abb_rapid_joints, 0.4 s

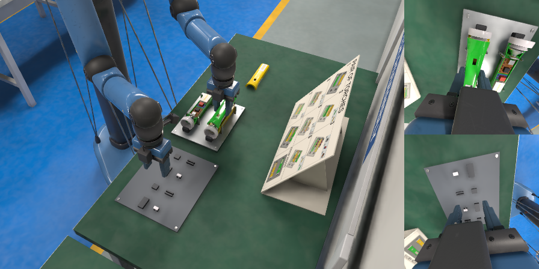R joints 22 14 96 0 -110 62, 481 -380 101, 0 0 -100, -100 -10 0, 50. L joints -33 25 74 -2 -101 -51, 502 -55 75, -1 3 -100, -100 -10 0, 32. Torso joints 717. Base. Camera 943 -801 940, -38 54 -75, 83 56 -2
T_ROB_R: MoveAbsJ [22.4,13.8,95.9,0.1,-109.7,62.1], vmax, fine, tool0;
T_ROB_R: g_MoveTo 50.4;
T_ROB_L: MoveAbsJ [-33.3,25.2,74.3,-1.5,-100.9,-51.4], vmax, fine, tool0;
T_ROB_L: g_MoveTo 31.9;
Set_torso [717.2];
Set_base [0.0,0.0,0.0];

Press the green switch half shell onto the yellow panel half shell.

T_ROB_R: MoveAbsJ [22.4,13.7,96.0,0.1,-109.7,62.1], vmax, fine, tool0;
T_ROB_L: MoveAbsJ [-33.7,24.7,72.9,-1.5,-98.8,-50.9], vmax, fine, tool0;
T_ROB_L: g_MoveTo 23.3;
Set_base [0.2,-0.1,0.0];
